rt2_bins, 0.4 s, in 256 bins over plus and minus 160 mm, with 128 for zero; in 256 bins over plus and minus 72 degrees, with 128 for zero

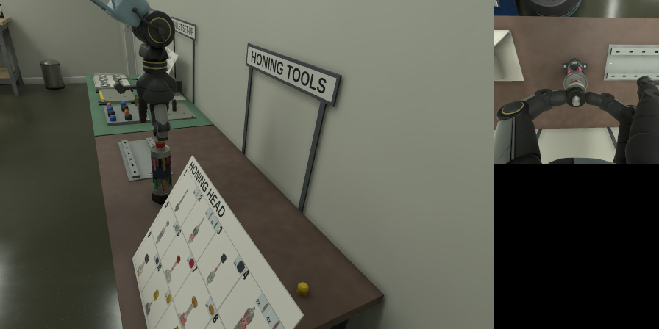R 622 -208 225, 2 2 -100, 63 77 3, 27, tips 0 -28 157, 30 111 168, 0 23 160, -30 109 169. Camera 15 -759 580, 80 36 -48, 45 -89 9

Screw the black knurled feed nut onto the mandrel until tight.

0 128 127 128 129 128 62 234 128 128 128 128 120 133 128 128 128 128 122 131
